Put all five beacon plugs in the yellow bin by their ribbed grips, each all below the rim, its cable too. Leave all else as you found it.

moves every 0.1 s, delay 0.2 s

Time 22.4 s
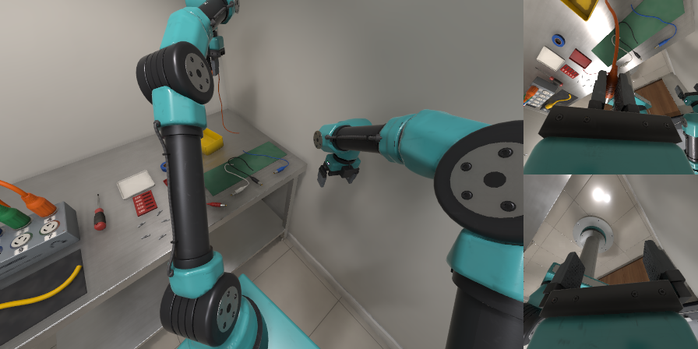C546 R568630365500600499599500517094 L451563441499600495597500476017

L451498507504509503500
L454501507505509503500
L458501505505508503500
L462502505504507504500
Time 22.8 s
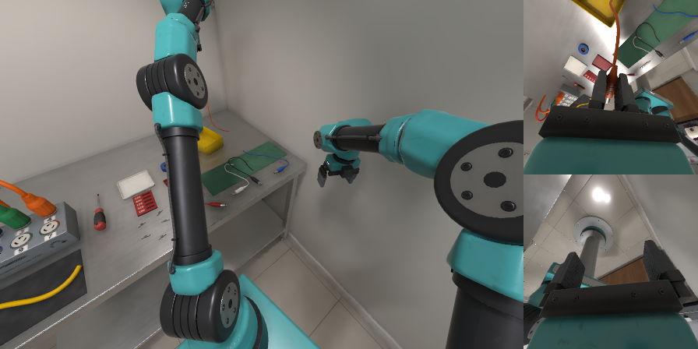C546 R568630365500600499599500517094 L430562444495600501593505463017

L468503504504506504500
L475503503503505503500
L480502502503504502500
L487503502
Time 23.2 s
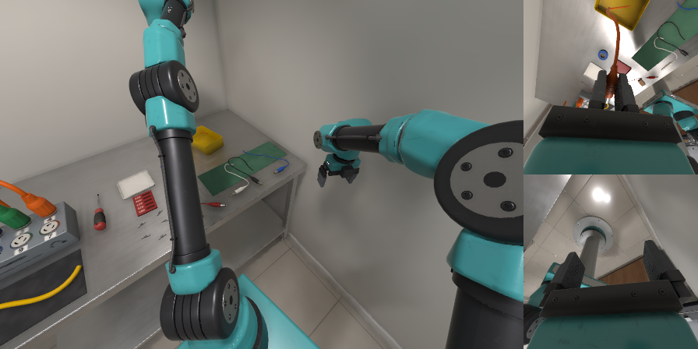C546 R568630365500600499599500517094 L415563446490599507588512454017

L491501501501501501500
L496501501
hold
hold
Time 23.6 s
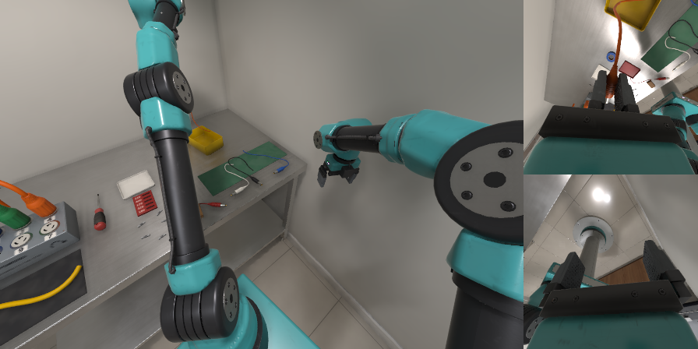C546 R568630365500600499599500517094 L409564446489599510586515452017

hold
hold
hold
hold
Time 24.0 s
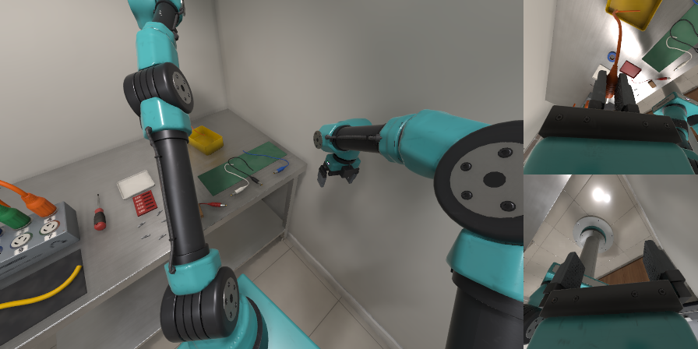C546 R568630365500600499599500517094 L409564446489599510586515452017

hold
hold
hold
hold
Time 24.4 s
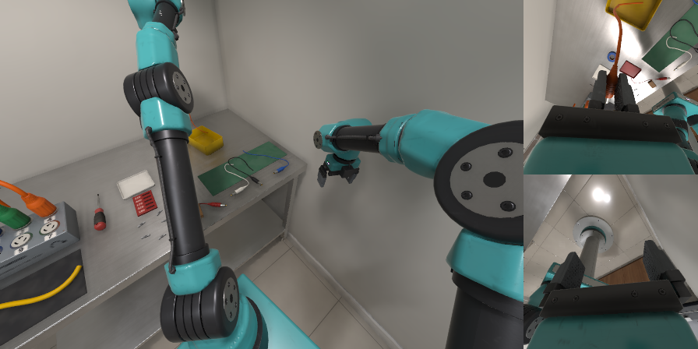C546 R568630365500600499599500517094 L409564446489599510586515452017

hold
hold
hold
hold
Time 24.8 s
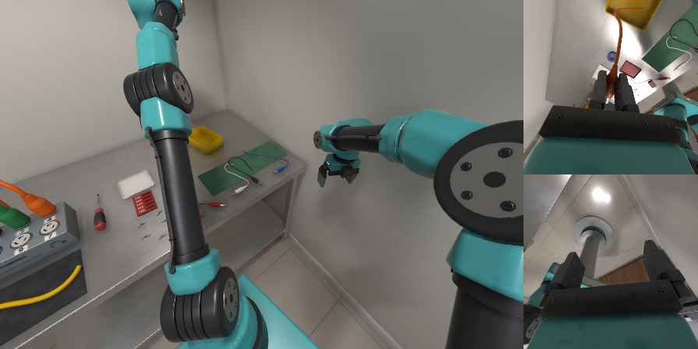C546 R568630365500600499599500517094 L409564446489599510586515452017

hold
hold
hold
hold
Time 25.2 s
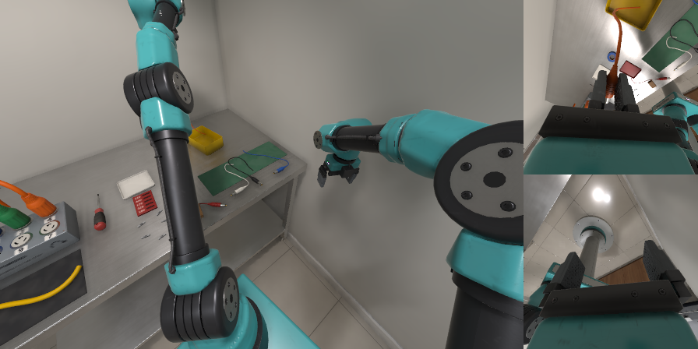C546 R568630365500600499599500517094 L409564446489599510586515452017

hold
hold
hold
hold
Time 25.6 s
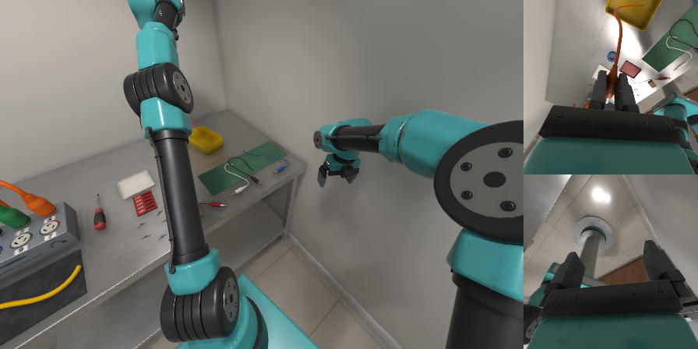C546 R568630365500600499599500517094 L409564446489599510586515452017

hold
L499503499499502500500
L497508498497504499500
L495516497494506498500
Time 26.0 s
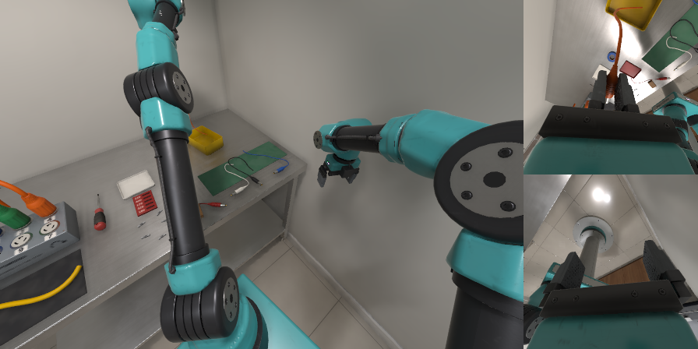C546 R568630365500600499599500517094 L409565446489599509586514450017

L493523496492509497500
L492529496490512496500
L492534496490514496500
L493538497492515496500
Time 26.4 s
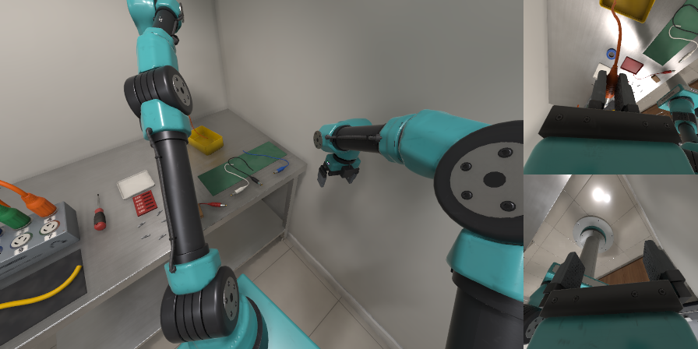C546 R568629365500600499599500517094 L407572445493600501580506440017

L495538498494516496500
L497540501495517497500
L500539503497518497500
L502540505498519497500
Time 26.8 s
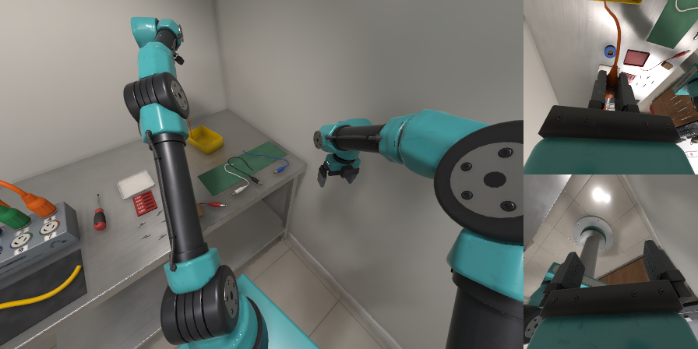C546 R568630365500600499599500517094 L404589444498600491564494423017

L504540506499518497500
L506539507500518497500
L508538509500518497500
L510537511499518497500
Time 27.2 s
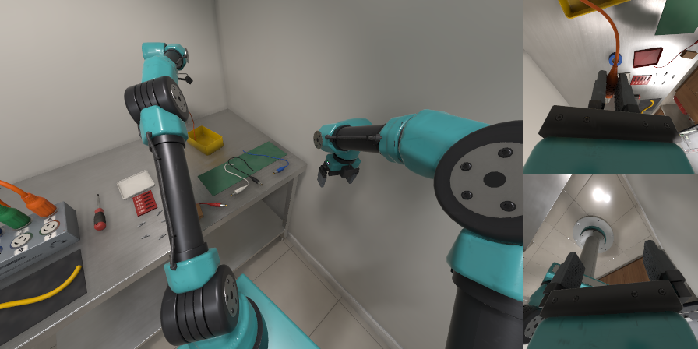C546 R568630365500600499599500517094 L405607446500599488539489409017

L511536511499518497500
L512535512500518497500
L512534513500517497500
L513533514500517497500
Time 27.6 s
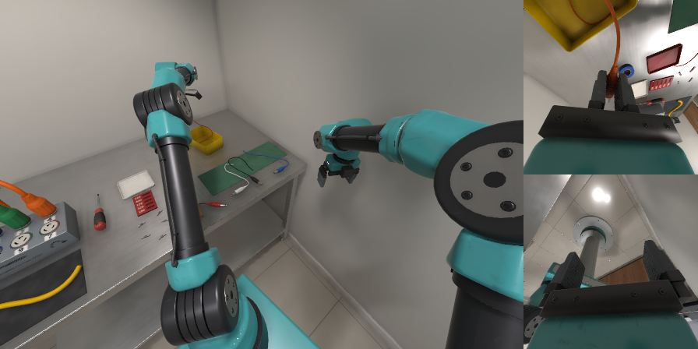C546 R568630365500600499599500517094 L410623451501599487512487402017

L513532514500518497500
L512530514500518497500
L512530514500518496500
L511527514500518496500
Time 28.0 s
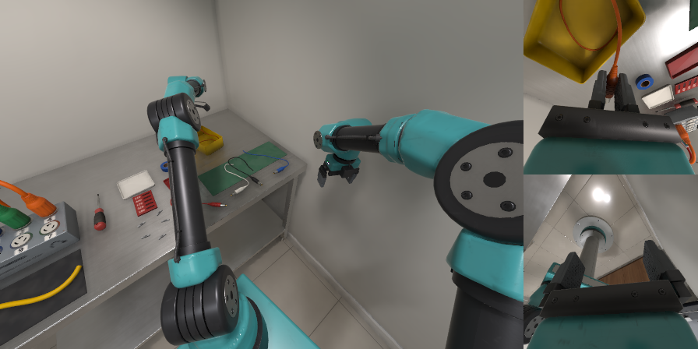C546 R568630365500600499599500517094 L415638457502599486484487402017

L510526514501518497500
L507523513501518497500
L505522512501518497500
L501520510502518497500
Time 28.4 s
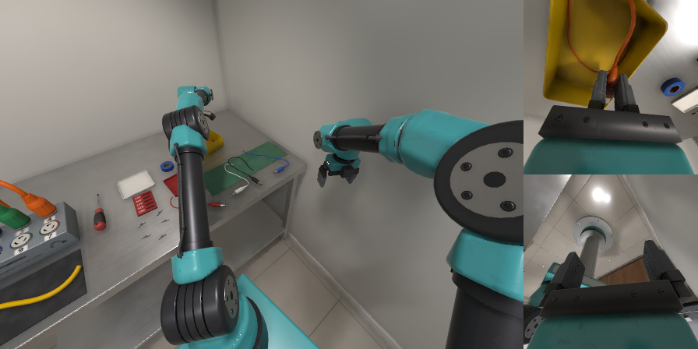C546 R568629365500600499599500517094 L420649463503599486457489410017

L498516509503517497500
L495512507502515498500
L493509505502514498500
L493506502502510499500
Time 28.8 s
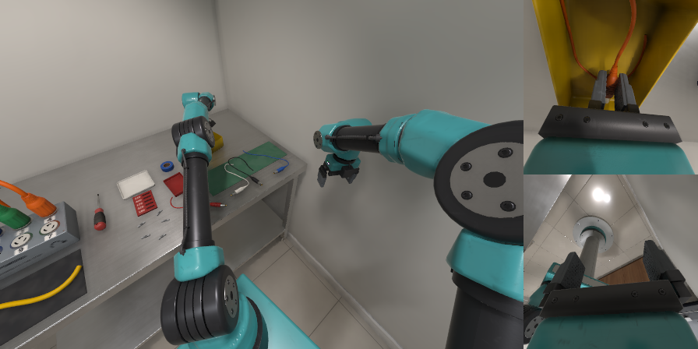C546 R568630365500600499599500517094 L420658467504599488434494425017

L495503501502506499500
hold
L499500500
hold
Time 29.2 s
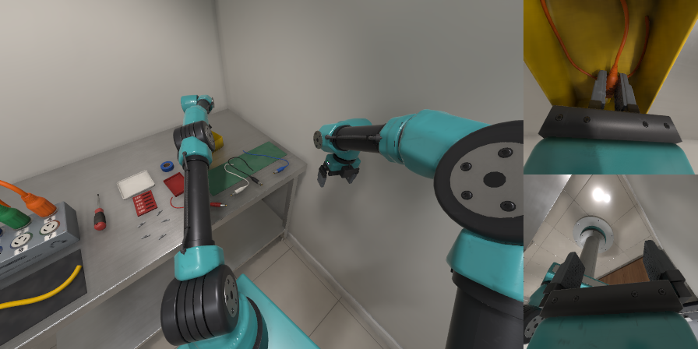C546 R568630365500600499599500517094 L417660468505599490425497434017

hold
L500500500500500500512
hold
hold
hold
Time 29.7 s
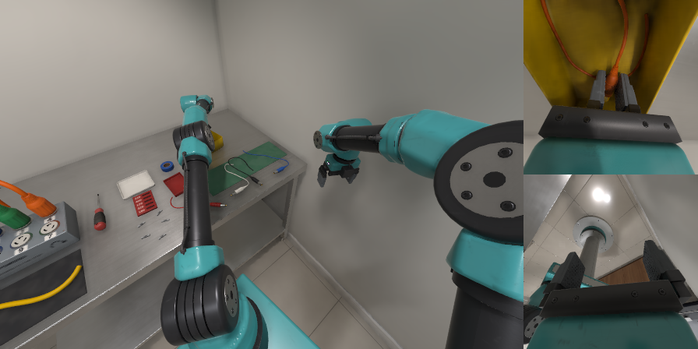C546 R568630365500600499599500517094 L417660468505599490425497434028

L501497499
L503492498
L505485495499497501500
L509481492499494501500
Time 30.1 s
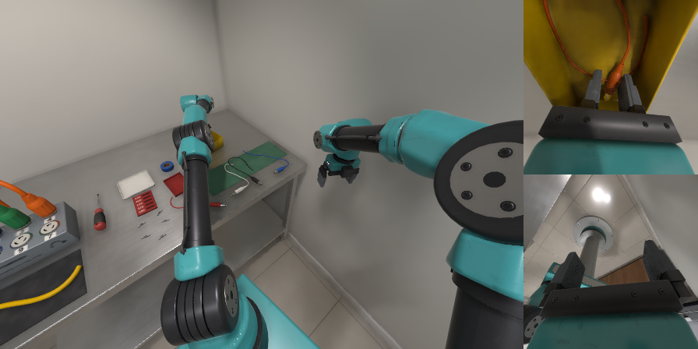C546 R568630365500600499599500517094 L418658468505599490425497434029

L512479490499490501500
L514481488499486501500
L515484486499483501503
L514487486500482502500
